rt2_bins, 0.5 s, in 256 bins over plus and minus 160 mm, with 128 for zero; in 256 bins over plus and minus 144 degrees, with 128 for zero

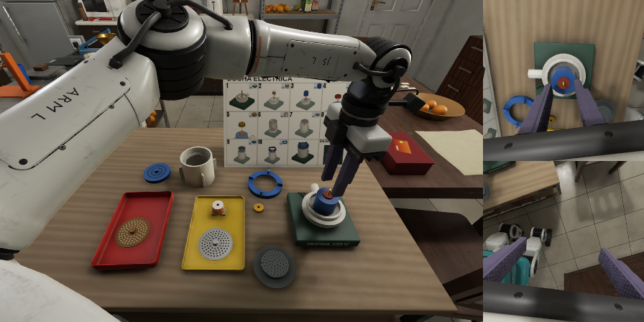R 301 -322 403, 0 0 -100, 0 -100 0, 128. L 545 12 145, 0 0 -100, -80 -60 0, 38. Base. Head 27 41. Camera 145 38 510, 67 34 -65, 45 -89 0

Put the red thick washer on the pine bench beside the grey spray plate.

0 128 128 128 128 128 128 0 127 128 108 128 128 128 185 128 128 128 128 128
